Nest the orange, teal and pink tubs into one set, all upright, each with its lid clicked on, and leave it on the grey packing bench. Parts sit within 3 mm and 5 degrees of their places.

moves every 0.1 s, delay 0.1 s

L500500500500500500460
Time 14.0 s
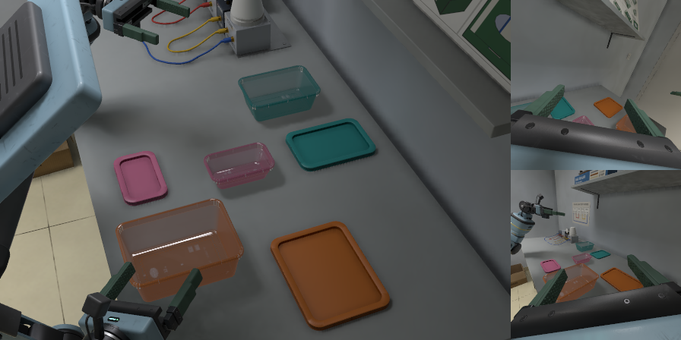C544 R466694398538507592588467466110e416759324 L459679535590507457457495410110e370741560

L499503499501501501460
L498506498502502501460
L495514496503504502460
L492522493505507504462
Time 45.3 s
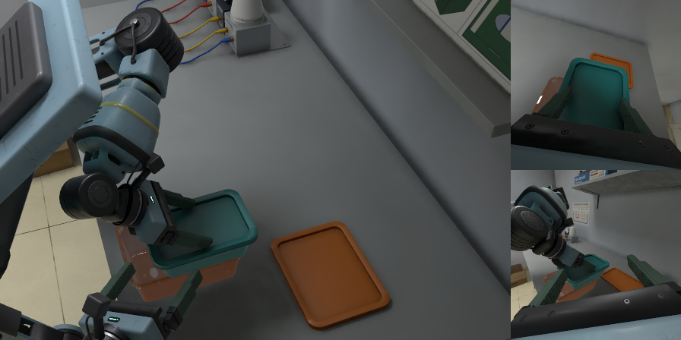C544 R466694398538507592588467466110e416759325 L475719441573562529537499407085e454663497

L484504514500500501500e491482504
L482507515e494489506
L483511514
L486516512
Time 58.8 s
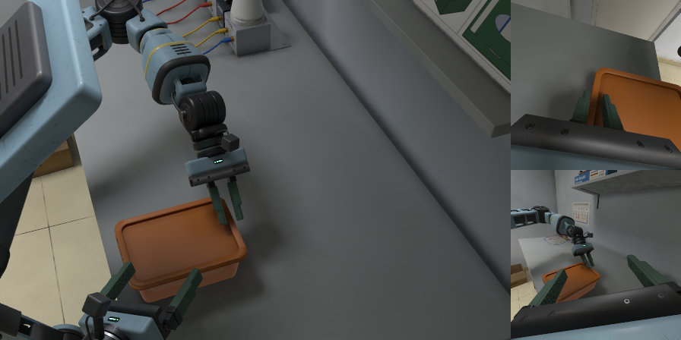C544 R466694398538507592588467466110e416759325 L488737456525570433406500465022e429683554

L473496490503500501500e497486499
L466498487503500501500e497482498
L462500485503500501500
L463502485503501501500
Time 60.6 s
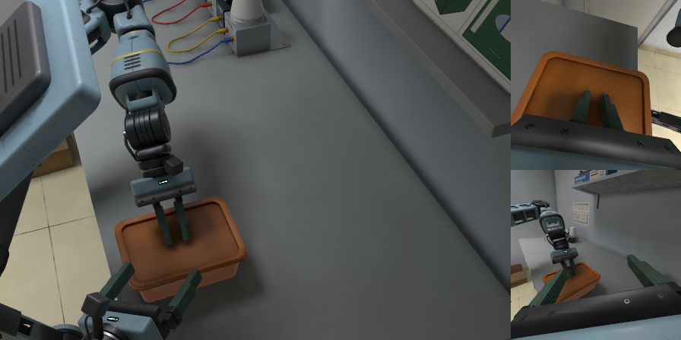C544 R466694398538507592588467466110e416759325 L463740447524575439406501465022e430675551

L500518500
L500520500503500502500
L500521500
hold
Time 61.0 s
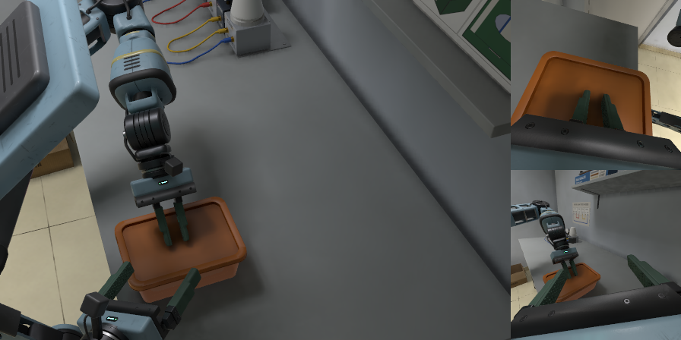C544 R466694398538507592588467466110e416759325 L463740447524575439406501465022e431675551

L500521500504500503500
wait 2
L500518500503500502500
L500515500
L500507500502500501500
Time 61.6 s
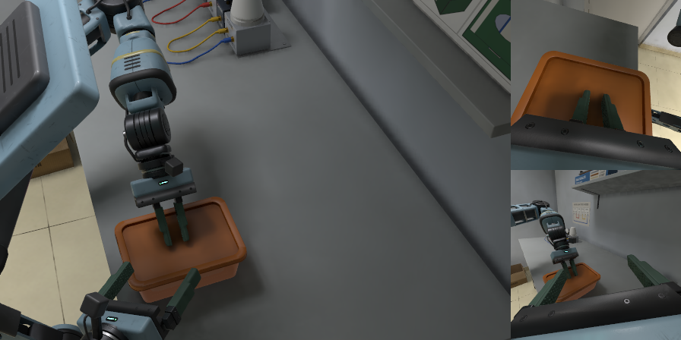C544 R466694398538507592588467466110e416759325 L463740447524576439406501465022e431675551

L499498500501500501500
L498485501500500501500e494490502
L496471502e489490507
L492464504500500499500e485494511
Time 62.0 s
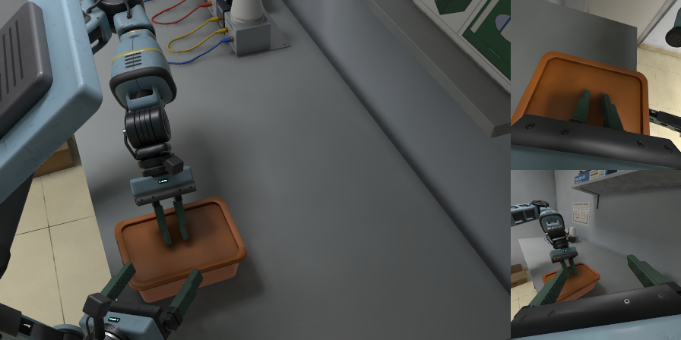C544 R467694398538507592588467466110e416759324 L463738447523576439406500465022e430674552

L490462505500500499540e484494511
L489464505500500500540e486497510
L489468505500500500540e488500508
L492477504500500500540e492501506
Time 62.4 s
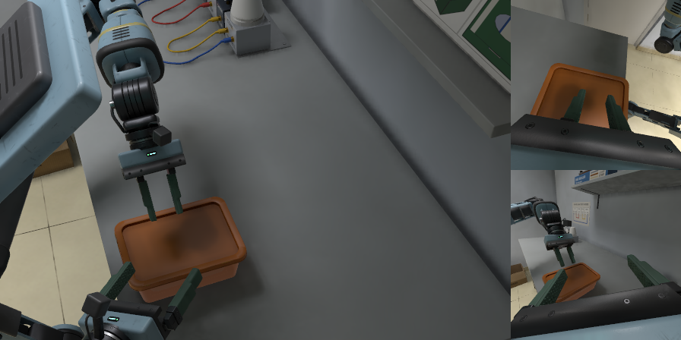C544 R466694398538507592588467466110e416759325 L459722449524576439406501465045e423672556

L496486502500500500540e497503503
L498495501500500501536e499502501
L500499500
hold
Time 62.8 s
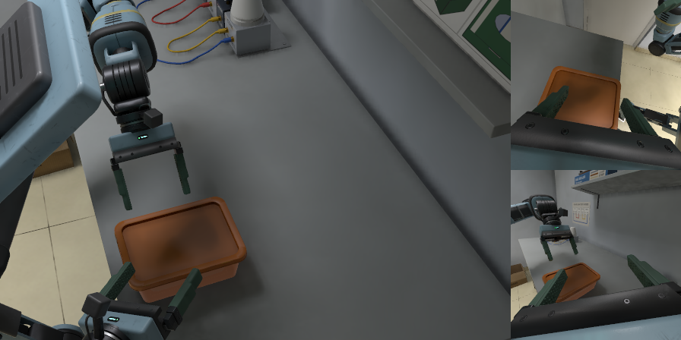C544 R466694398538507592588467466110e416759325 L456716450523576439407500464102e421673558

hold
hold
hold
hold
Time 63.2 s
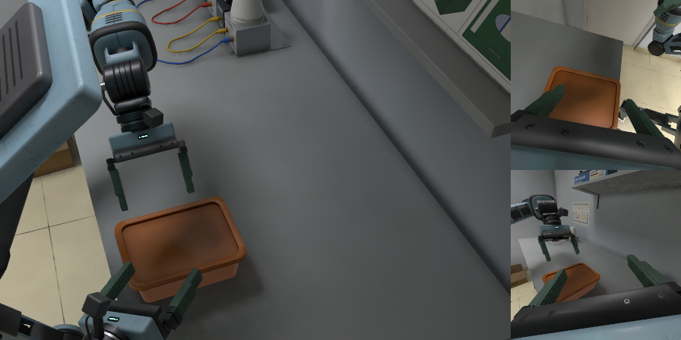C544 R466694398538507592588467466110e417759324 L457715450523576439407500465110e421672557

hold
hold
hold
hold
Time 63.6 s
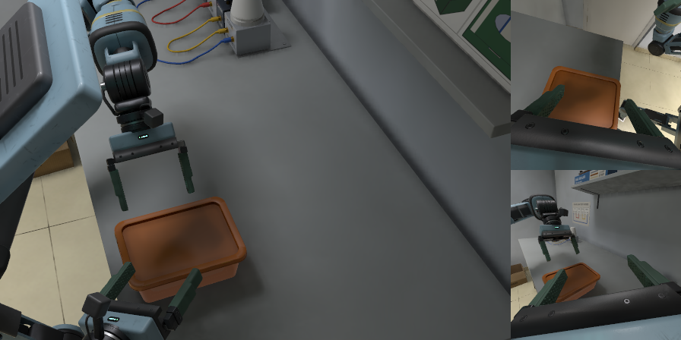C544 R466694398538507592588467466110e417759325 L457715450523576439407500465110e421672557

done
